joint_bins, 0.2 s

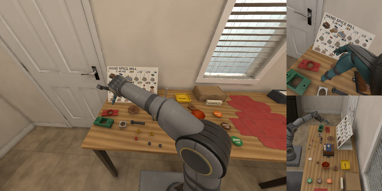R joints -22 11 28 85 -32 50 77, 451 349 204, 7 40 -92, 99 -15 1, 81, tips 13 -8 104, 20 86 105, 5 87 106. Torso joints 447. Base. Camera 25 165 571, 78 5 -63, 6 -100 0

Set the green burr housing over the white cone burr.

108 143 127 127 104 128 159 255 128 128 128 128 128 128 128 128 128 128 128 128 128
